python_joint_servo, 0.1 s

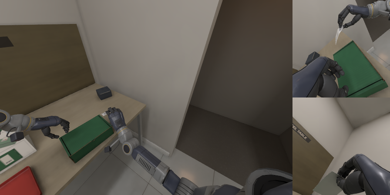R joints -14 22 -27 72 41 26 -33, 606 112 1014, 87 42 -24, 21 10 97, 0, tips 15 42 122, 21 54 125, 5 55 125, -13 52 121, -27 53 109. L joints 62 64 -55 73 82 -86 -49, 537 357 981, 3 -3 -100, -65 76 -4, 28, tips 15 -28 123, 21 -70 125, 4 -72 125, -12 -71 121, -28 -73 109. Torso joints 588. Base. Head -12 36. Camera 119 -16 1465, 79 -17 -59, -21 -98 0
right.servo_j([-0.248, 0.393, -0.469, 1.248, 0.710, 0.447, -0.584])
right.gripper.move(0.000)
right.move_thumb(0.015, 0.042, 0.122)
right.move_index(0.021, 0.054, 0.125)
right.move_middle(0.005, 0.055, 0.125)
right.move_ring(-0.013, 0.052, 0.121)
right.move_little(-0.027, 0.053, 0.109)
left.servo_j([1.078, 1.109, -0.957, 1.275, 1.439, -1.499, -0.857])
left.gripper.move(0.028)
left.move_thumb(0.015, -0.028, 0.123)
left.move_index(0.021, -0.070, 0.125)
left.move_middle(0.004, -0.072, 0.125)
left.move_ring(-0.012, -0.071, 0.121)
left.move_little(-0.028, -0.073, 0.109)
torso.move(0.588)
base.move(0.000, 0.000, 0.000)
head.move(-0.209, 0.633)

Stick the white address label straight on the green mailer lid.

right.servo_j([-0.310, 0.461, -0.539, 1.130, 0.687, 0.509, -0.503])
right.move_thumb(0.016, 0.047, 0.121)
right.move_index(0.020, 0.051, 0.123)
right.move_middle(0.005, 0.053, 0.124)
right.move_ring(-0.012, 0.053, 0.121)
right.move_little(-0.027, 0.052, 0.109)
left.servo_j([0.977, 1.186, -0.945, 1.054, 1.448, -1.475, -0.967])
left.move_thumb(0.015, -0.023, 0.124)
left.move_index(0.021, -0.070, 0.126)
left.move_middle(0.004, -0.071, 0.126)
